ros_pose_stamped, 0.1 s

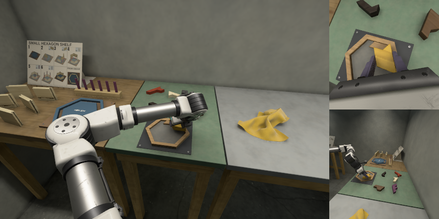R 775 -214 52, 58 6 -82, 10 -100 0, 47. Base. Camera 255 -22 530, 78 -20 -59, -25 -97 0
pose: {position: {x: 0.7750, y: -0.2136, z: 0.0518}, orientation: {x: -0.952, y: -0.045, z: -0.304, w: 0.016}}
gripper: {position: 0.0467}
base: {forward: 0.0000, left: 0.0000, turn_left: 0.000}

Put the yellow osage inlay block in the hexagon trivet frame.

pose: {position: {x: 0.7741, y: -0.2134, z: 0.0458}, orientation: {x: -0.952, y: -0.047, z: -0.303, w: 0.017}}
gripper: {position: 0.0368}
